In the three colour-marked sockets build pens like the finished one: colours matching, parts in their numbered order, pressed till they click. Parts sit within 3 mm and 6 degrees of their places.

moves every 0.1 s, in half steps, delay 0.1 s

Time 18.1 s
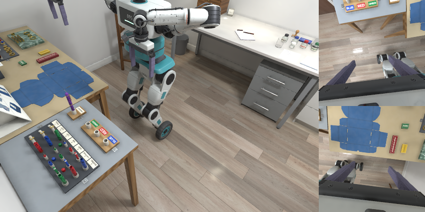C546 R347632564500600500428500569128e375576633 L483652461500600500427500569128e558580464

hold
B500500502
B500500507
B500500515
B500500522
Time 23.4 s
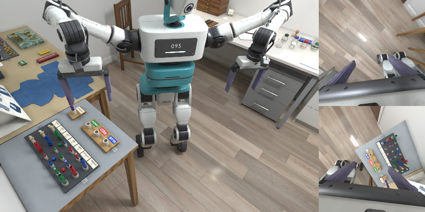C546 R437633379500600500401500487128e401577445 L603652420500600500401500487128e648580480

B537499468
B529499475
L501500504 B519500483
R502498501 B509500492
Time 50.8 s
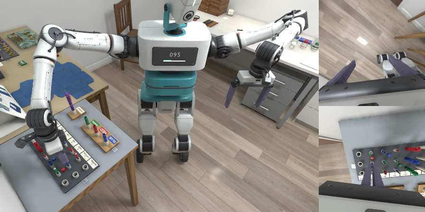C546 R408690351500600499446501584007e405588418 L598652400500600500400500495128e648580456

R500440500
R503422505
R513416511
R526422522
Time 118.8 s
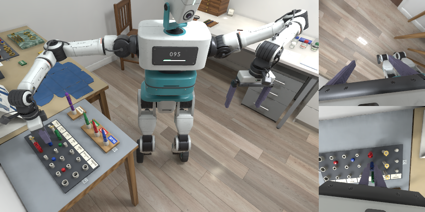C546 R376696379500600500446500584015e384621454 L598652400500600500400500495128e648580456

R500478500
R500458500
R502438501
R516426500
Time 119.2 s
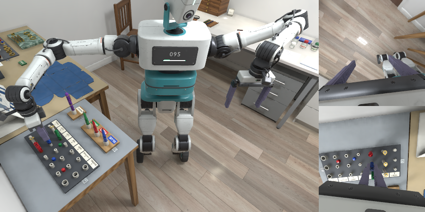C546 R377687379500600500446500584015e383618454 L598652400500600500400500495128e648580456

R537420501
R559426503
R575436503
R585446503
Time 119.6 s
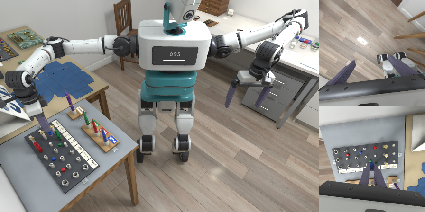C546 R388671380500600500446500584015e384620453 L598652400500600500400500495128e648580456

R592454503e506530467
R594460505e507518465
R596466504e508512461
R598472504e509498456
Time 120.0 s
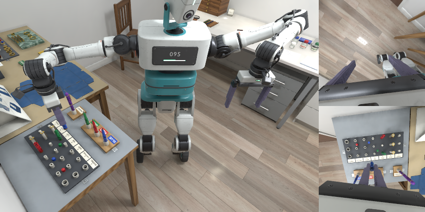C546 R409662381499600500446500584015e385625445 L598652400500600500400500495128e648580456

R600474503e511486454
R602478503e513482453
R602484503e514484451
R593490501e518486450
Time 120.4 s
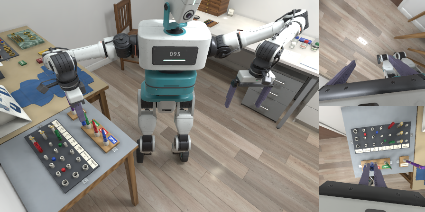C546 R430657382499600500446500584015e389622434 L598652400500600500400500495128e648580456

R575498501e515490461
R552510501e506484482
R527522501e498490501
R510528499
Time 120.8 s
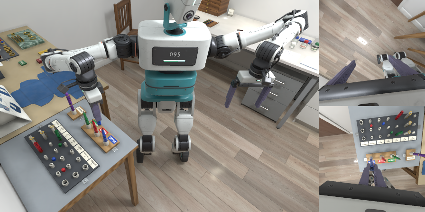C546 R442659382500600500446500584015e391619429 L598652400500600500400500495128e648580456

R502528499
R500524500
R500514500
R500508500
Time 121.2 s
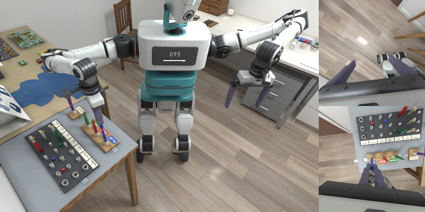C546 R443664382500600500446500584015e390621430 L598652400500600500400500495128e648580456

hold
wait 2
R500500500
R500504500
R500508500
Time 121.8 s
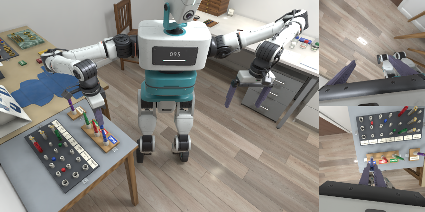C546 R443665382500600500446500584015e390621430 L598652400500600500400500495128e648580456

R500510500
R500512500
R500512500
R500512500
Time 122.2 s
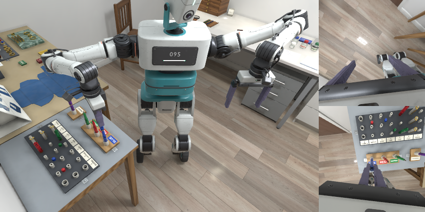C546 R443667382500600500446500584015e390621431 L598652400500600500400500495128e648580456

R500512500
R500512500
R500510500
R500510500
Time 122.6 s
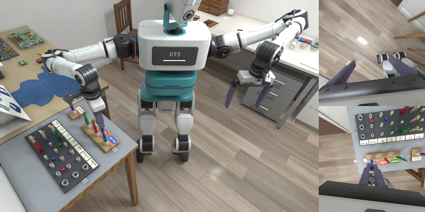C546 R443669382500600500446500584015e390622432 L598652400500600500400500495128e648580456

R502512499
R502512499
R500510500
R500510500
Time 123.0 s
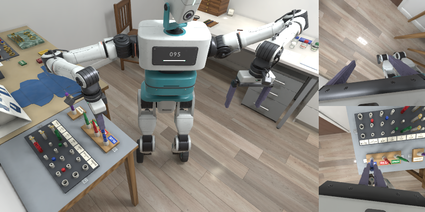C546 R443672382500600500446500584015e390623432 L598652400500600500400500495128e648580456

R500512500
R500512500
R500512500
R500512500
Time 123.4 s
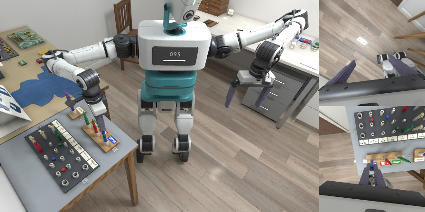C546 R443675382500600500446500584015e389623433 L598652400500600500400500495128e648580456

R500510500
R500510500
R500512500
R500512500
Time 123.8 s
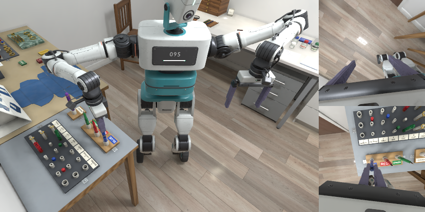C546 R443677382500600500446500584015e389624433 L598652400500600500400500495128e648580456

R500510500
R500516500500500500500
R498520501
R499524502
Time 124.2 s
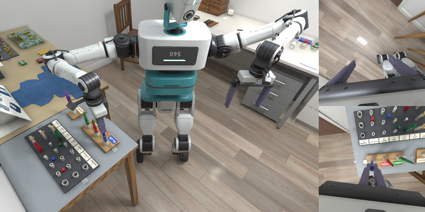C546 R443677382500600499446501584015e389624433 L598652400500600500400500495128e648580456

R500528500
R499502498
hold
hold
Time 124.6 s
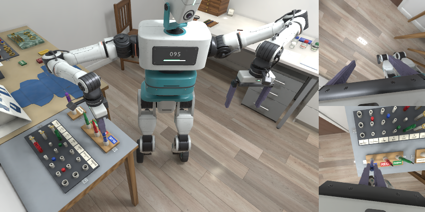C546 R443677382501600500446500584015e389624433 L598652400500600500400500495128e648580456

hold
hold
hold
R500502500500500500514
hold
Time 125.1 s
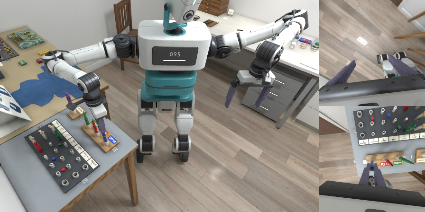C546 R443677382500600500446500584015e389624433 L598652400500600500400500495128e648580456

hold
hold
hold
hold
R501492502
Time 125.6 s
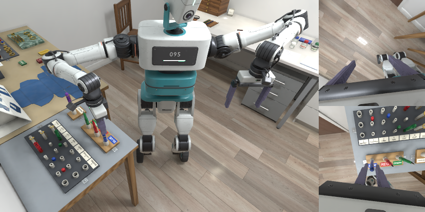C546 R443678382500600500446500584029e389624433 L598652400500600500400500495128e648580456

R501480502
R498464501
R498452499
R489452497
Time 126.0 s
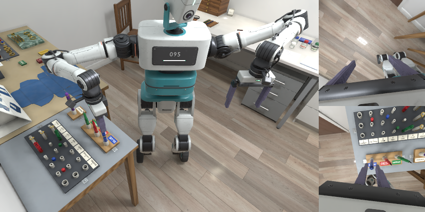C546 R443673382500600500446500584029e389623432 L598652400500600500400500495128e648580456

R472464495
R444478492
R419490490
R404500488
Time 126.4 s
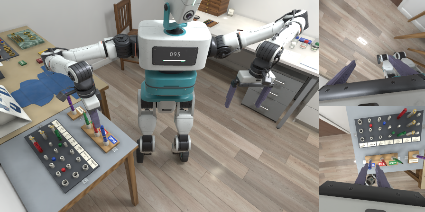C546 R434665380501600500446500584029e387620437 L598652400500600500400500495128e648580456

R399508485
R399516485
R399520487
R399524487
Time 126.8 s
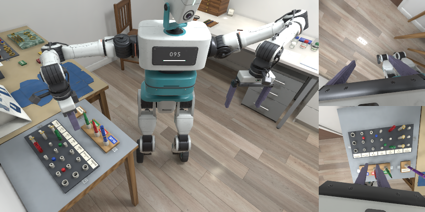C546 R412667377501600500446500584029e385619446 L598652400500600500400500495128e648580456

R401526484
R401530484
R403532486
R405536485
